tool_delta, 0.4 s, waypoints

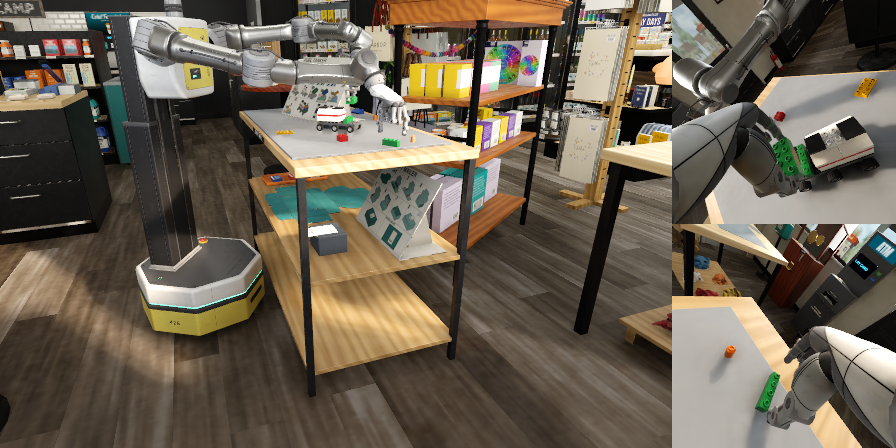R 181 256 1423, 0 100 0, 71 0 -70, 51, tips 11 5 134, 17 97 135, 7 47 80, -11 44 71. L 54 184 1738, -2 100 1, 25 -1 97, 37, tips 13 -15 134, 17 -89 135, 7 -48 68, -11 -46 60. Base. Camera 1167, -1 38 92, 100 2 0

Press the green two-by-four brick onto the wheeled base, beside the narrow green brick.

R500499500500500498501t500500500i500500500m500500500r500500499 L486477538500499516485t503477496i502523497m500500500r500501501 B500500500
